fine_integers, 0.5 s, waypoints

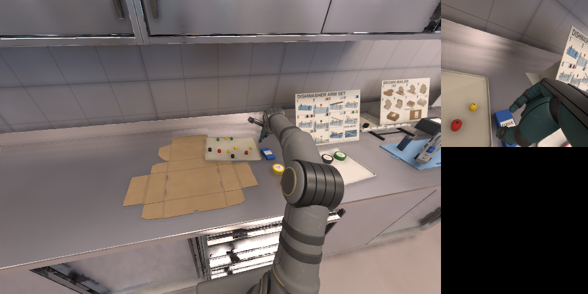R 613 -184 125, 21 18 -96, 67 -74 1, 16, tips 13 19 105, 13 59 105, 5 36 62. Base. Camera 25 141 565, 78 -16 -61, -20 -98 0
61256,-18430,12547,-28213,-10923,-3941,1577,1278,1925,10468,1318,5885,10525,543,3638,6248,0,0,0

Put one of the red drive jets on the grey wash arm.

69602,-240,4391,-26992,-14320,-2335,1576,1303,1908,10442,1315,5891,10523,542,3640,6259,-7,23,0
